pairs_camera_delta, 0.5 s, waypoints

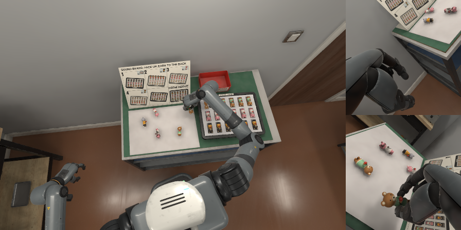R 101 -46 1201, 0 36 93, -99 14 -5, 6, tips 16 32 123, 25 63 124, 6 45 64, -14 42 56. L -480 299 990, 2 36 93, -20 92 -35, 19, tips 17 -22 124, 26 -71 125, 6 -43 75, -13 -41 67. Base. Camera 2093, -1 -36 -93

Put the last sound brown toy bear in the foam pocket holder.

R: position x=+93 y=-41 z=+16 rotation rx=+0.0 ry=+6.7 rz=+17.2 grip=-6 thumb thumb_x=+2 thumb_y=+8 thumb_z=-3 index index_x=-1 index_y=-9 index_z=-3 middle middle_x=+0 middle_y=+0 middle_z=+0 ring ring_x=+0 ring_y=+0 ring_z=+0 | L: position x=+0 y=+0 z=+0 grip=+1 thumb thumb_x=+0 thumb_y=+0 thumb_z=+0 index index_x=+0 index_y=+0 index_z=+0 middle middle_x=+0 middle_y=+0 middle_z=+0 ring ring_x=+0 ring_y=+0 ring_z=-1 | base forward=+0 left=+0 turn_left=+0.0
